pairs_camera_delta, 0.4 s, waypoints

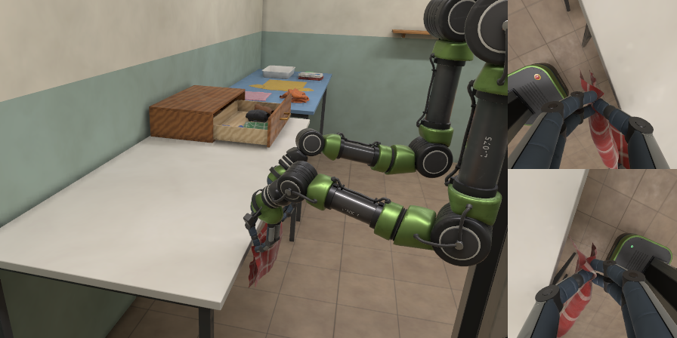R 76 135 1266, -6 93 36, 97 -4 25, 0, tips 0 -7 146, 12 6 147, -12 5 147. L 16 196 1102, -14 88 45, -72 -40 56, 0, tips 0 10 145, 12 -2 145, -12 -2 147. Base. Camera 642, 3 -93 -37

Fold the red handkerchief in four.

R: position x=-56 y=-7 z=+12 rotation rx=+0.1 ry=+0.3 rz=+0.4 grip=+1 thumb thumb_x=+0 thumb_y=+11 thumb_z=-5 index index_x=+0 index_y=-8 index_z=-3 middle middle_x=+0 middle_y=-9 middle_z=-3 | L: position x=-46 y=-6 z=+9 rotation rx=-0.2 ry=-0.4 rz=-0.5 grip=+1 thumb thumb_x=+0 thumb_y=-10 thumb_z=-4 index index_x=+0 index_y=+5 index_z=-2 middle middle_x=+0 middle_y=+9 middle_z=-5 | base forward=+1 left=+0 turn_left=+0.0
